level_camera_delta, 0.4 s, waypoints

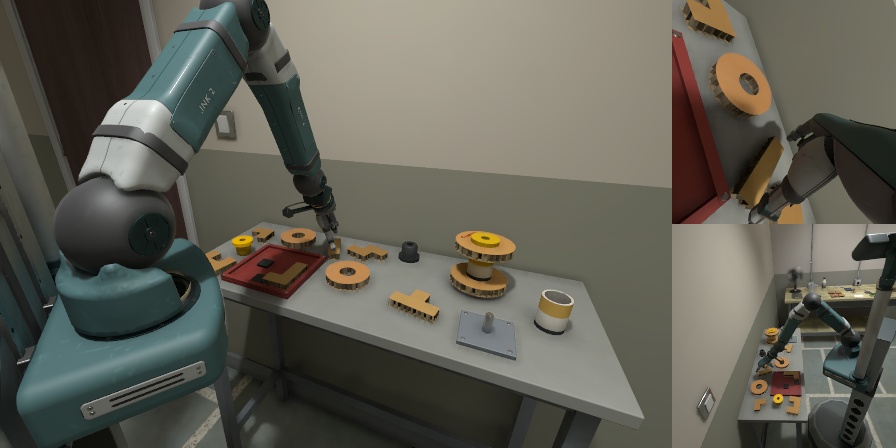R -9 393 840, 31 95 -2, 4 1 100, 72, tips 15 -12 123, 15 106 124, 6 44 74. Base. Camera 439, 0 38 92, 100 1 0

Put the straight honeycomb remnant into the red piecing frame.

R502506502502502501499t500500501i500500500m500500499 B500500500
